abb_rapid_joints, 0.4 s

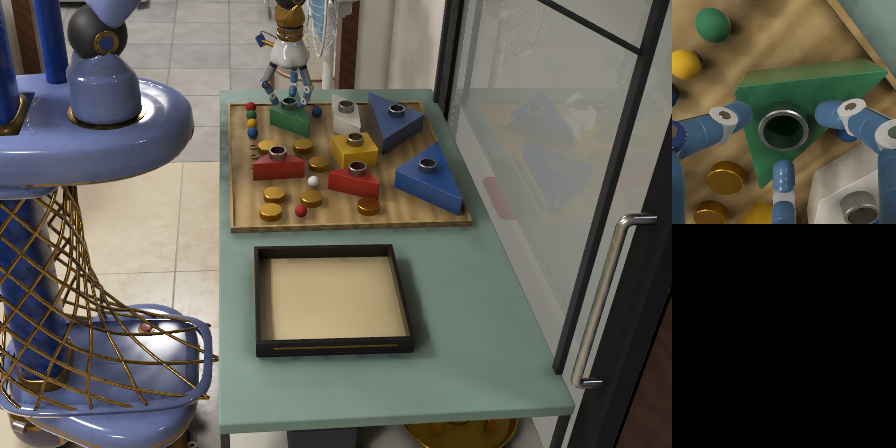R joints -25 32 0 113 0 34 10, 447 177 914, 1 0 -100, 97 25 1, 52, tips 0 -34 146, 30 17 147, -30 17 147. Torso joints 585. Base. Camera 315 -1566 1796, 12 81 -58, 99 -11 5
MoveAbsJ [-24.6,32.2,0.0,113.2,-0.1,34.2,10.0], vmax, fine, tool0;
g_MoveTo 52.2;
Set_thumb [0.0,-34.3,146.3];
Set_index [29.6,16.9,146.8];
Set_middle [-29.6,16.9,146.8];
Set_torso [585.4];
Set_base [0.0,0.0,0.0];

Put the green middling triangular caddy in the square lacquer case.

MoveAbsJ [-24.1,33.0,0.5,113.1,0.1,33.8,9.3], vmax, fine, tool0;
g_MoveTo 28.6;
Set_thumb [0.0,-25.4,144.3];
Set_index [17.8,10.6,143.9];
Set_middle [-17.8,10.3,143.9];
Set_base [0.2,0.0,0.0];
